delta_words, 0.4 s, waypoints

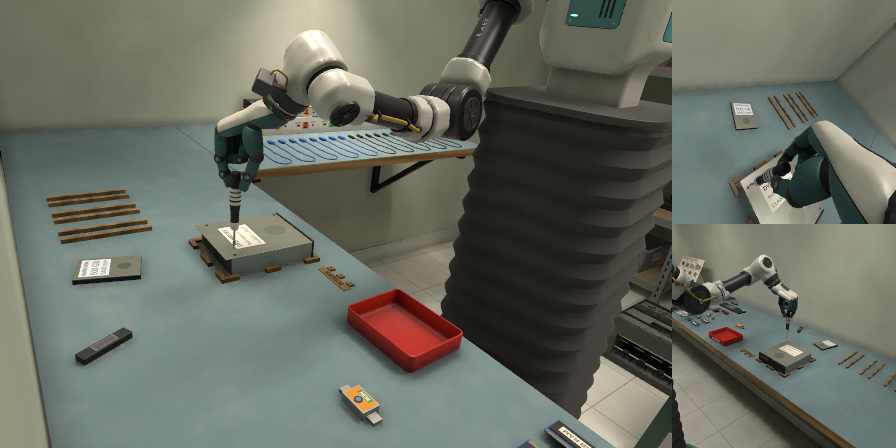R -135 254 728, -5 100 -4, -91 -3 41, 4, tips 15 33 124, 16 60 125, 7 44 67, -9 40 59, -20 38 54. Base. Camera 1226, 4 40 92, 100 -9 0

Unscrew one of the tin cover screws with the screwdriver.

R right 2 up 1 near 2 tipaway 1 cw 40 close 4t501512496i502489496m500500500r500500500l500500500 B500500500
